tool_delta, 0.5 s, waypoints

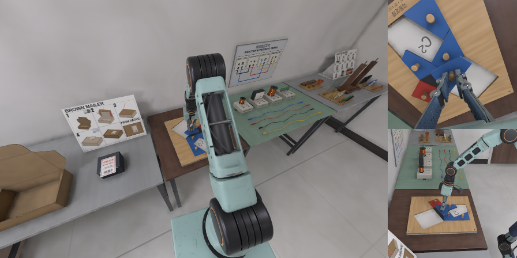R -18 662 645, -2 99 14, -99 0 -15, 16. Base. Camera 752, 0 72 69, 100 0 0

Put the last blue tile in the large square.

R602406492500501500484
